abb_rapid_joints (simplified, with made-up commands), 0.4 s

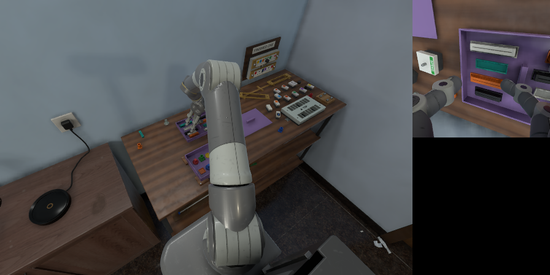R joints 31 56 15 77 -58 53 -94, 689 -341 67, 6 -36 -93, 4 93 -36, 60, tips 0 -43 176, 30 126 156, 0 41 178, -30 124 157. Torso joints 818. Base. Camera 4 114 843, 54 -36 -76, -55 -83 0
MoveAbsJ [30.7,55.5,14.7,76.9,-58.4,52.9,-94.4], v10, fine, tool0;
g_MoveTo 60.2;
Set_thumb [0.0,-42.5,175.7];
Set_index [30.3,125.5,156.0];
Set_middle [0.0,40.9,177.9];
Set_ring [-30.3,124.4,156.9];
Set_torso [817.9];
Set_base [0.0,0.0,0.0];

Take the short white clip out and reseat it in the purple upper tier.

MoveAbsJ [31.0,55.7,14.6,76.5,-58.4,52.8,-94.9], v20, fine, tool0;
g_MoveTo 60.6;
Set_thumb [0.0,-43.1,175.5];
Set_index [30.3,124.4,157.2];
Set_middle [0.0,41.0,177.8];
Set_ring [-30.3,124.0,157.1];
